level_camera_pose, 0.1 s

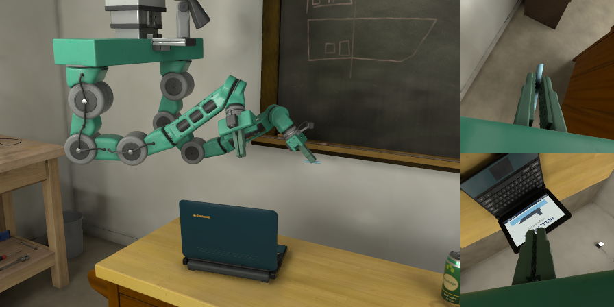R 36 357 1296, 11 74 -66, 87 -39 -29, 2. L 343 498 1752, 64 74 -21, -32 0 -95, 9. Base. Camera 634, 0 26 97, 100 -1 0
R509589574511574434587461471002 L586624688564574479468500405009 B500500500

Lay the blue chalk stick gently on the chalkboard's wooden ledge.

R509589574511574434587461471006 L586625688564574479468500405007 B500562500
